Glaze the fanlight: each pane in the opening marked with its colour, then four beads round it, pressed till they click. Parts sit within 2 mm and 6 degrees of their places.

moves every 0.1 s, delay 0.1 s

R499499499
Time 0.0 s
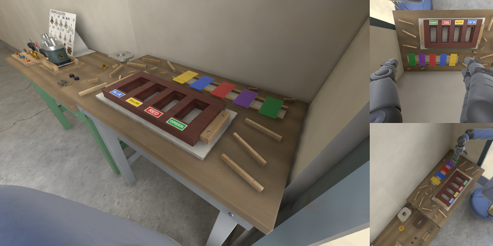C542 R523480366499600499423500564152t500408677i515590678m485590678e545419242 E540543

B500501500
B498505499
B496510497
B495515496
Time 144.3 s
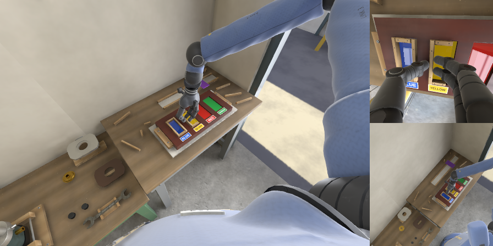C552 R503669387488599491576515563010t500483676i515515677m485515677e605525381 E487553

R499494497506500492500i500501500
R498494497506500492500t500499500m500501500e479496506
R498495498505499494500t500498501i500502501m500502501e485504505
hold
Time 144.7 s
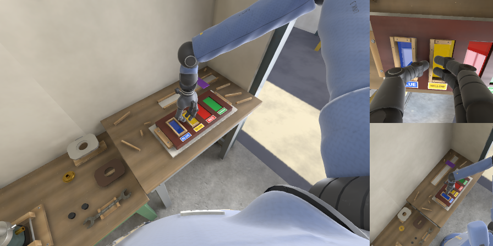C552 R503667387498600499577502564010t500483676i515516677m485515677e598522383 E487553

R500499498501500499500
Ri500501500
hold
hold
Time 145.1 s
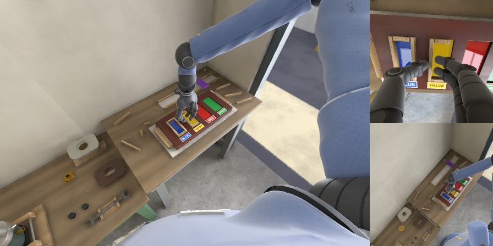C552 R503667386500600500577500564013t500482676i515517678m485517678e596523383 E487553

hold
R498498498
hold
R498499499
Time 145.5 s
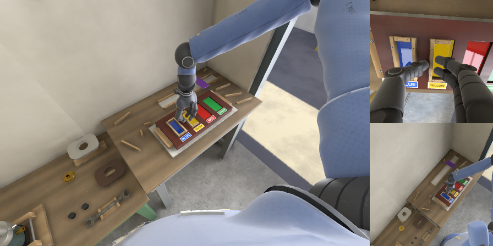C552 R503667386500600500577500564013t500482676i515517678m485517678e595523383 E487553

R499499499
hold
Rt500504500i500496500m500496500
Ri500495500m500495500
Rt500505500
Rt500505500i500495500m500495500
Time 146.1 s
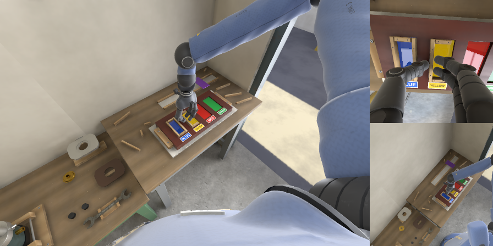C552 R503667386500600500577500564008t500484676i515515678m485514678e595523383 E487553

Rt500505500i500495500m500495500
Rt500505500i500495500m500495500
R499499499t500503499i500498499m500497499
R499500499t500504498i500497498m500497498
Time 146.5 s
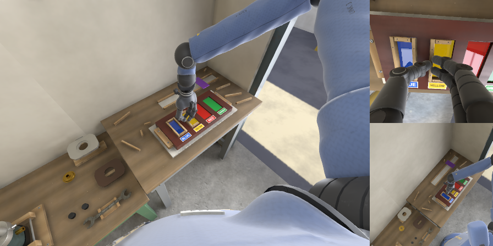C552 R503667386500600500577500564000t500489677i515509678m485509678e595523383 E487553

R498502499t500505498i500496498m500495498
R498506499m500496499
R499509499
R499509499
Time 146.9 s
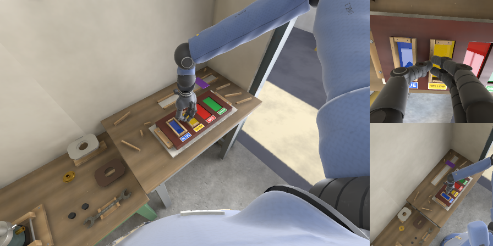C552 R503668387500600500577500564000t500492675i515508677m485508677e595524384 E487553

Ri500497500
hold
hold
R498502499t500501500i500499500m500498500
R496495499t500495500i500504500m500504500
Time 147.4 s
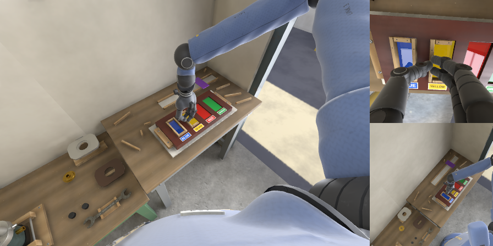C552 R502668387500600500577500564000t500492675i515508677m485508677e594524384 E487553

R485488500500501500500t500488501i500510501m500510501
R471482501500503500500t500486501i500512501m500512500
R456484503499510500500
R444490505499518501500m500505500e457505510
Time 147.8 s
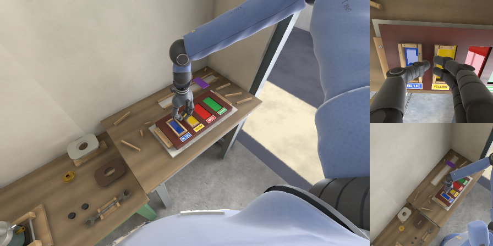C552 R496663387500600500578500562011t500483676i515516678m485516678e590522384 E487553

R439496505499525502500e455509509
R439498506500530503500
R439499506500531503500
R439499506500531503500
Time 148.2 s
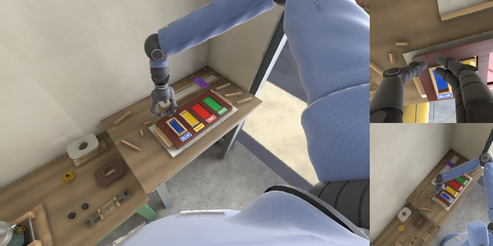C552 R472660389497600499595503531020t500478676i515520678m485520678e571524388 E487553

R438499505500532504500
R438499505501532504500
R439499506502532503500e454516500
R439499505502531503500e449514497
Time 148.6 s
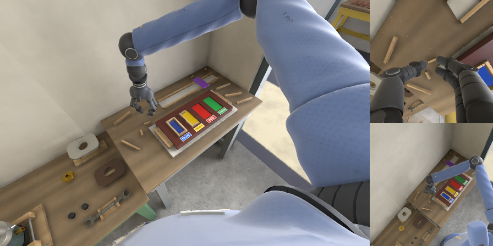C552 R445660392493600500598507484020t500478676i515520678m485520678e552533390 E487553

R441500505502527503500
R445502505502523502500
R455505505502515502500
R467509503502508501500
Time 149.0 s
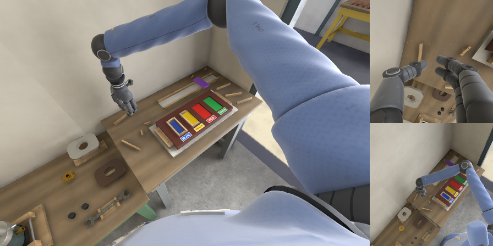C552 R420661395491599505583510446020t500478676i515520678m485520678e530539388 E487553

R482510502
R492509501
hold
R499501499
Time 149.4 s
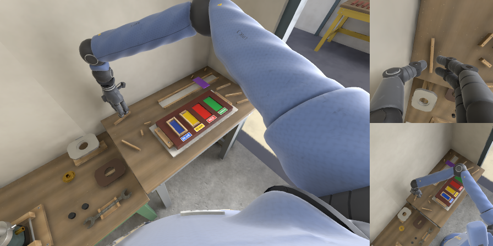C552 R410665396491599507579511440020t500478676i515520678m485520678e521543385 E487553

hold
hold
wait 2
R501499499
hold
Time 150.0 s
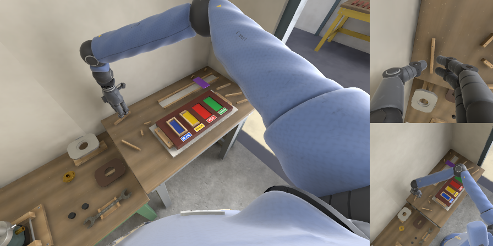C552 R410666396491599507579512440020t500478676i515520678m485520678e520544385 E487553

hold
R499499499
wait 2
R498505500
R497512501
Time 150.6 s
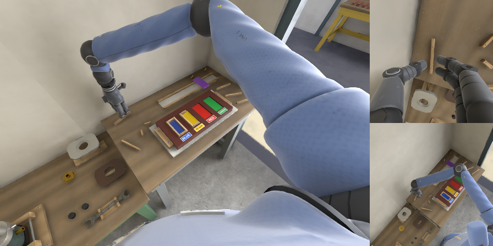C552 R410666396491599507579512440020t500478676i515520678m485520678e521544386 E487553

R497518501
R497521501
R498520500
R499516499
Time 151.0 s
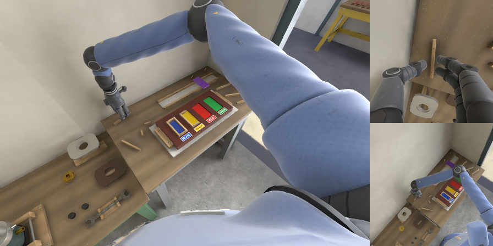C552 R409674397491599507579512440020t500478676i515520678m485520678e519549385 E487553

R499510499
R499506498
hold
hold
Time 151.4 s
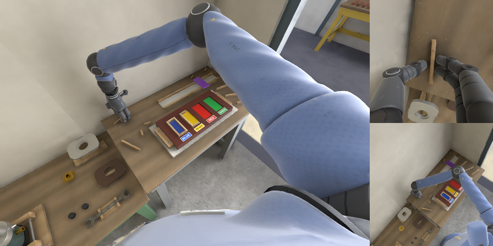C552 R409679397491599507579512440020t500478676i515520678m485520678e518552385 E487553

R499501499
hold
R499501499500500501500t500504500i500497500m500497500
Rt500505500i500496500m500496500
hold
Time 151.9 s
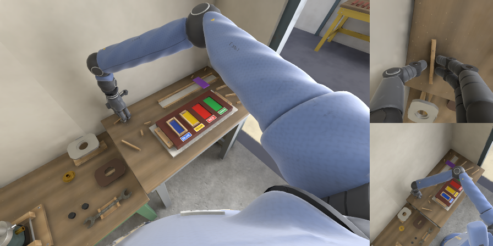C552 R409679398490599507579512440017t500480676i515519678m485519678e518552385 E487553

Rt500505500i500496500m500496500
Rt500505500i500496500m500496500
hold
Rt500501500i500501501m500501501
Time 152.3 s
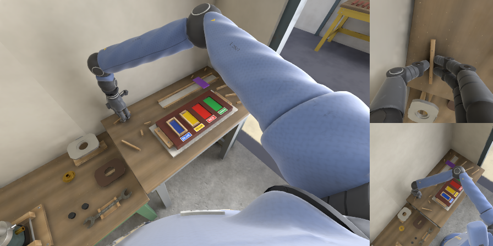C552 R409679398490599507579512440007t500485677i515514678m485515678e518552385 E487553

Rt500504498i500499499m500499499
Rt500507496i500496498m500496498
Rt500509496i500494498m500494498
R500498498
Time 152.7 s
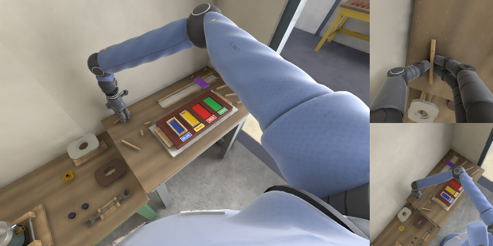C552 R409679398490599507579512440006t500486676i515514677m485515677e518552385 E487553

R500492498m500494498
R500484498i500494498
R502471498500501500500i500493498m500493498
R507462497500502500500e509476502
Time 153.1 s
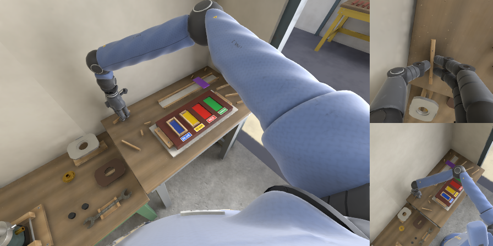C552 R409675397490599507579512440006t500486676i515514677m485514677e519550385 E487553

R520463497500506499500
R535472496500512499500
R551482496499523500500
R562491497499532500500
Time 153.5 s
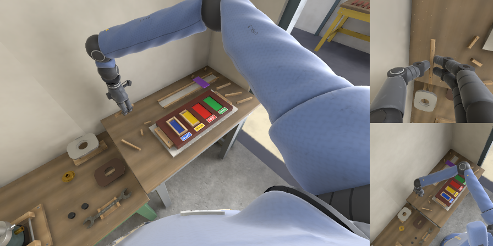C552 R421660396491599509570513429005t500486676i515514678m485514678e529540388 E487553

R566497497499537500500e550492506
R566500496499539499500e545485503
R565499496499540499500e545487501
R566501495499540499500e545487499
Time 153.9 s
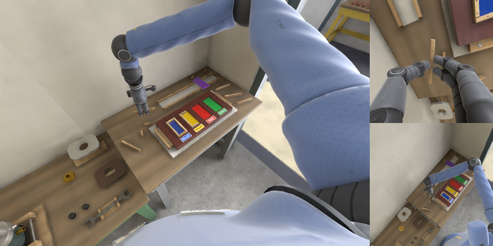C552 R453660395497599512514512402005t500486676i515514678m485514678e556537390 E487553

R567499497499539499500e545487497
R567500497499539499500e543482495
R567500497499539499500e545485493
R566498497499539499500e550496492
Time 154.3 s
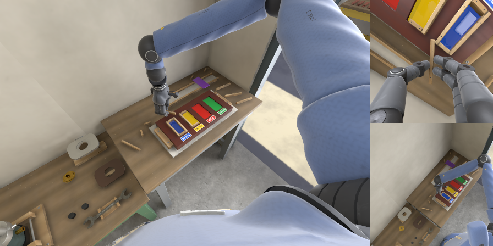C552 R478660395503599512464512407005t500486676i515514678m485514678e571531389 E487553

R563499497499534499500e552506491
R559500497499527499500e552505489
R548503497499517499500e544504489
R535504498500508499500
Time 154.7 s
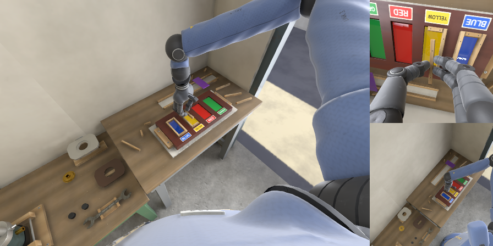C552 R505660394508599508427511433005t500486676i515514678m485514678e594530385 E487553

R519507498500503499500
R506509498
R500506499
hold
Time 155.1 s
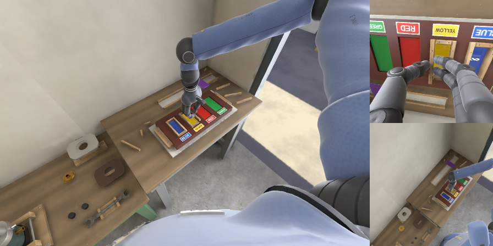C552 R512664394509599507424511436005t500486676i515514678m485514678e602532383 E487553

R500499499
hold
hold
R499500498502501501500
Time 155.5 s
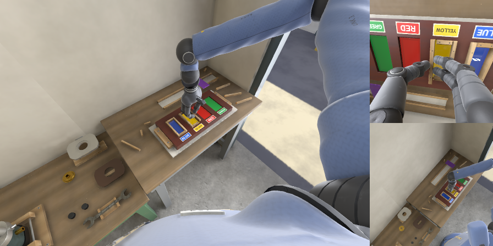C552 R512664394509599507424511436005t500486676i515514678m485514678e602533383 E487553

R498501498503501503500
R498503498503500503500
R499505498503500502500
R499506498502500501500
